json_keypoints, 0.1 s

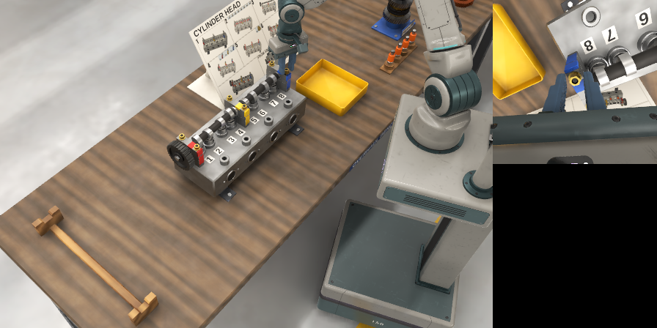R 527 -93 206, -1 0 -100, 68 73 -1, 22. Base. Camera 246 1096 1312, 20 -57 -80, -94 -33 0
{"arm": {"points": [527.5, -92.5, 325.5, 512.5, -108.5, 205.7, 541.2, -77.6, 205.4]}, "base": [0.0, 0.0, 0.000]}

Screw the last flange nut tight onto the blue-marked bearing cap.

{"arm": {"points": [527.8, -92.4, 325.4, 520.7, -112.9, 205.5, 533.3, -72.7, 205.3]}, "base": [0.1, 0.0, 0.000]}
